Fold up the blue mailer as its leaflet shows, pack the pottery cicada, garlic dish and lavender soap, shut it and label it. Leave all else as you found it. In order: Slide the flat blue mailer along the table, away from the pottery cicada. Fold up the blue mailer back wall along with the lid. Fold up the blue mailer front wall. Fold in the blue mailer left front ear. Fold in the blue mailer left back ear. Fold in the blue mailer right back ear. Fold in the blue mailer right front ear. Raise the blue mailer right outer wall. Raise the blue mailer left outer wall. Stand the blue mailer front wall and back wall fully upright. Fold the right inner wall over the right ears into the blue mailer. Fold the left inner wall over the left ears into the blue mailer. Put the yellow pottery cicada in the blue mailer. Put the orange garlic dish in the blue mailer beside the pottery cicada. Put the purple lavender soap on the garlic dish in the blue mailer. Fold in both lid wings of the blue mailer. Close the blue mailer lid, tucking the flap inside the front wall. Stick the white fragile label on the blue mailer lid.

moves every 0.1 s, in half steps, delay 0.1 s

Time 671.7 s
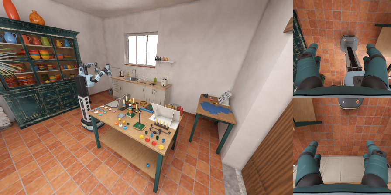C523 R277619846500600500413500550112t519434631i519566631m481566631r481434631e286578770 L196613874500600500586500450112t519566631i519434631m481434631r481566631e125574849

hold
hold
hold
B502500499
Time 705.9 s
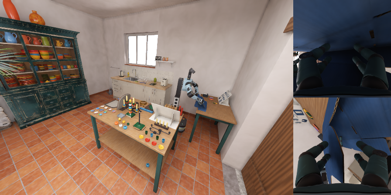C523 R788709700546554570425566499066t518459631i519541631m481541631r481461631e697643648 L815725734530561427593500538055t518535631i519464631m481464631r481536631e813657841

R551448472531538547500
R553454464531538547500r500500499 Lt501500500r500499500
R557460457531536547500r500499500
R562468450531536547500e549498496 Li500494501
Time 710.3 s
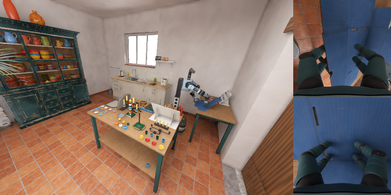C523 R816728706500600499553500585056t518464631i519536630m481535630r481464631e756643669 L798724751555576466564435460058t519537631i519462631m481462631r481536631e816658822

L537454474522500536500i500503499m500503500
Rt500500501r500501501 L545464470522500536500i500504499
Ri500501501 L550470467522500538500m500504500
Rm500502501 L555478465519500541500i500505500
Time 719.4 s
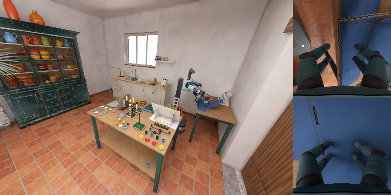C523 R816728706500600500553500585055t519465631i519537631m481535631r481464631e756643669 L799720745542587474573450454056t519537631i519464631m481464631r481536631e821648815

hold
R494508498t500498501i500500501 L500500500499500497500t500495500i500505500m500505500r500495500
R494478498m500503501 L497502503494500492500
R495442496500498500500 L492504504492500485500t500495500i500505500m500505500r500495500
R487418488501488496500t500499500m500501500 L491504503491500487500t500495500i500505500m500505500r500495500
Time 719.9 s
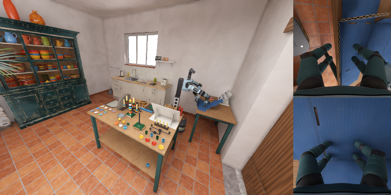C523 R815727706500600500553500585057t519463632i519537631m481536631r481463631e756643669 L799721745544585472572448454049t519533631i519468631m481467631r481533631e821649815

R476420476502472492500t500501500i500499500r500501500 Lt500495500i500505500m500506500r500495500
R458446454504448487500t500501499 L495500503t500495500i500505500m500506500r500495500
R445470435506426481500m500499500e411468429 Lt500495500i500505500m500506500r500495500
R434488421506412479500 Lt500495500i500505500m500506500r500495500
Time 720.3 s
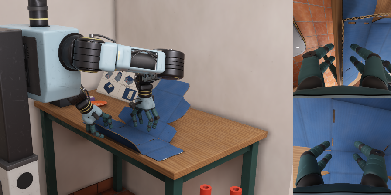C516 R501637612500600506421496561056t519464631i519536632m481537631r481464631e522558541 L455643612543582537563443553038t519527631i519473631m481473632r481527631e396572654

R558494410524408500500 Lt500495500i500505500m500506500r500495500
R558498410524406500500 Lt500495500i500505500m500506500r500495500
R562500416522404498500 Lt500495500i500505500m500506500r500496500
R572508434520404496500 Lt500495500i500505500m500506500r500496500
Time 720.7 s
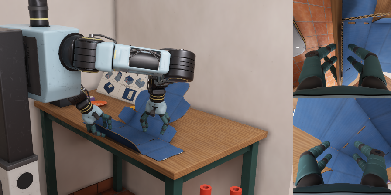C516 R512636597493598518401491511056t519464631i519536632m481536631r481464631e527554519 L455643612543582537563443553026t519521631i519479631m481480632r481522631e395572654

R584518452516404494500 Lt500495500i500505500m500506500r500496500
R596528476514404490500 Lt500495500i500505500m500506500r500496500
R602538496510410488500 Lt500495500i500505500m500506500r500496500
R590546524506434490500e500522562 Lt500495500i500505500m500506499r500496500
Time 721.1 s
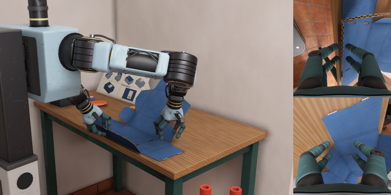C516 R526639590485596521410496456056t519464631i519536632m481536631r481464631e526554508 L455643612543582537563443553014t519514631i519484631m481487632r481517631e395572654

R566550550504460492500 Lt500495500i500505500m500506499r500496500
R516540572502480496500 L500504500t500495500i500505500m500506500r500496500
R470526574 L500506502t500495500i500505500m500505500r500496500
R434510532 L500506502t499500500i500505500m500499500r500496500
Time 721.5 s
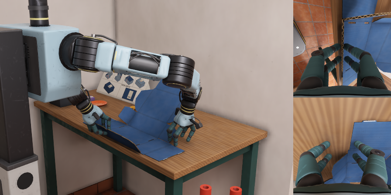C516 R536647598482596520424499435056t519464631i519536632m481536631r481464631e526559520 L456643612543582537563443553003t519509631i519490631m481492631r481513631e395572654

R418496484 Lt500501500i500505500r500498501
R410480456 Lt500490495i500513493m500516492r500488494
R408466458 Lt500480489i500525484m500529483r500475485
R406456490500500500500 Lt500474484i500533474m500536474r500467476
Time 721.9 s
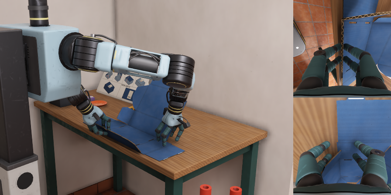C516 R523646597483597520424500435056t519464631i519536632m481536631r481464631e526558519 L456644612543582537563443553000t518508631i519494631m481494630r481509630e396572654

R410456524 Lr500469478
R420470560e500490556 Li500532476m500533475
R434490582 Lt500477486
R456518594 Li500533475r500468477
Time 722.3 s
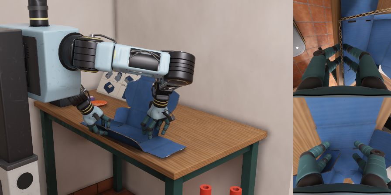C516 R509640601484597520424500435056t519464631i519536632m481536631r481463631e527556519 L456644613543582537562443554000t519507630i519494630m481496630r481509630e395572654

R472536592
R486532564
R498518528
R522506480
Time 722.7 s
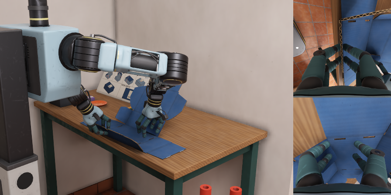C516 R504645615483597519424499435056t519464631i519536632m481536631r481465631e524559534 L456644613543582537562443554000t519507630i519494630m481496630r481508630e396573654

R548502442
R564500416
R568498402r500499500
R560496390
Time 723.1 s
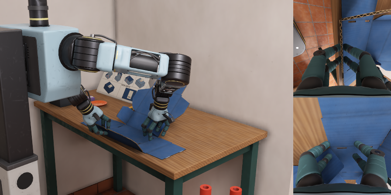C516 R512645606483597520424500435056t519464631i519536632m481536631r481465631e525559528 L456644613543582537563443554000t519507630i519494630m481496630r481508630e396573654

R546494382
R512498380
R478504384
R444510392e486484414
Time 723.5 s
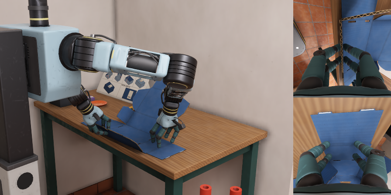C516 R519645586483597520424501435056t519464631i519536632m481536631r481464631e526556509 L456644613543582537563443553000t519507630i519494630m481496630r481508630e396573654

R420514402
R408516424
R410514452
R430508502
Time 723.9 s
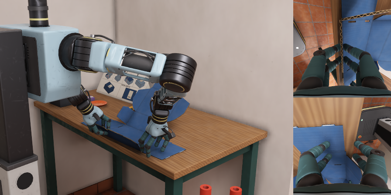C516 R506647570484597520424501435056t519464631i519536632m481536631r481464631e523554495 L456644612543582537563443553000t519507630i519494630m481496630r481508630e396573654

R458500544
R498486574
R528472584
R528460594
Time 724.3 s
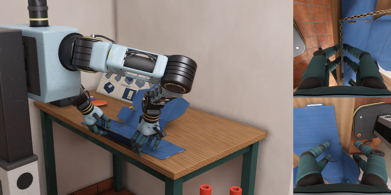C516 R501647577483597519424500435056t519464631i519536632m481536631r481464631e525556500 L456644613543582537563443553000t519507630i519494630m481496630r481508630e396573654

R508458600
R472470600e508498594
R442486592
R416510568
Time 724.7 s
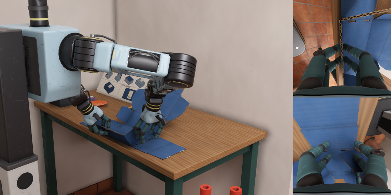C516 R501641594483597519424500435056t519464631i519536632m481537631r481464631e527556513 L456644613543582537562443554000t519507630i519494630m481496630r481508630e396573654

R406526544
R428524520
R460514506
hold
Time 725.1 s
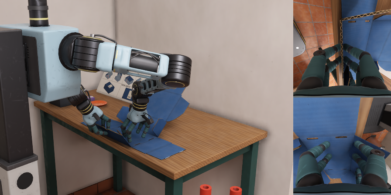C516 R488645601483597519424500435056t519464631i519536632m481535631r481464631e525560526 L456644613543582537563443553000t519507630i519494630m481496630r481508630e396573654

Ri500500499
hold
R498500500i500502499
Ri500501500m500502499
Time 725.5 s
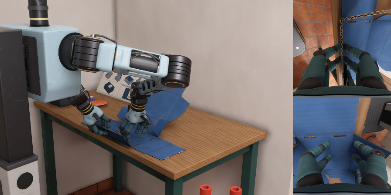C516 R488645601483597520424500435055t519464631i519535631m481535631r481464631e525560527 L456644613543582537563443553000t519507630i519494630m481496630r481508630e396573654

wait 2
Rm500502500
R496500498i500501500 L498498500
Ri500501501m500502501
Ri500502501
Lt500477487m500534474r500469478
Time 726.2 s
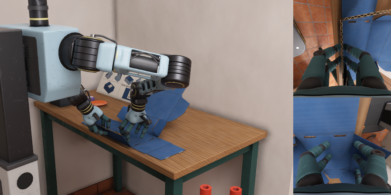C516 R487645601483597520424500435055t519464631i519535631m481536631r481464631e525560527 L456644613543582537563443553000t519507630i519494630m481496630r481508630e396572654

R498498498
Ri500502500
hold
R512500482i500502500
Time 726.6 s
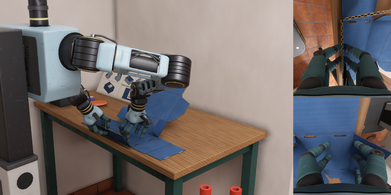C516 R487645601483597520424500435055t519464631i519536631m481537631r481464631e525560527 L456644613543582537563443553000t519507630i519495630m481496630r481508630e396572654

R536500454
R560498426m500500501
R574496408i500500499
R580492402500502500500
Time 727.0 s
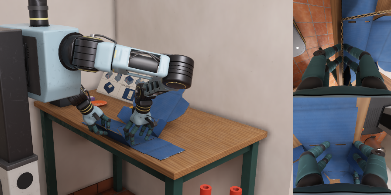C516 R494645593483597520424500435057t519464631i519537631m481536632r481464631e526559519 L456644613543582537563443553000t519507630i519495630m481496630r481508630e396572654

R582486402500504502500m500500499
R576484412498514508500i500499500
R564482432494530516500 L496500500
R552484452492546526500e488484454
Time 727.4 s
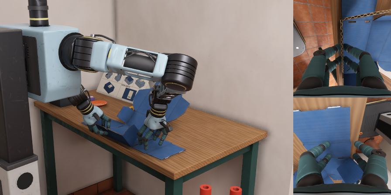C516 R508643577481596521421498439056t519464631i519536631m481536631r481464631e525555500 L456644613543582537563443553000t519507630i519495630m481496630r481508630e395572654

R544486470490558532500e492486470
R540486478490566536500
R538486480488568538500
R536486480488568538500
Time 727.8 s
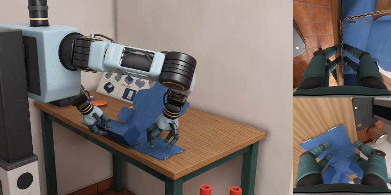C516 R516640572471593524407479469056t519464631i519536631m481536631r481464631e523553493 L456644613543582537563443553000t519507630i519495630m481496630r481508630e395572654

R536486480490568538500
R536486480490568538500 L494486502496500496500
R536486480490568538500 L488466508488500490500
R534486478490568538500 L484448512482500484500
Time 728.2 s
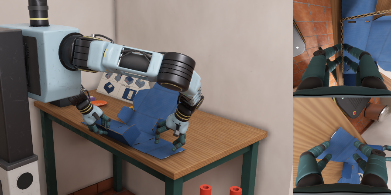C516 R522638568461587532410457509056t519464631i519536631m481536631r481464631e521552489 L456643613544582536562443554000t519507630i519495630m481496630r481508630e395572654

R534486480490568536500 L480438516478500480500
R534486480490566538500 L480432516476500478500
R534490478494564538500 L480432518476500478500
R532498474504550542500 L484444514480500482500
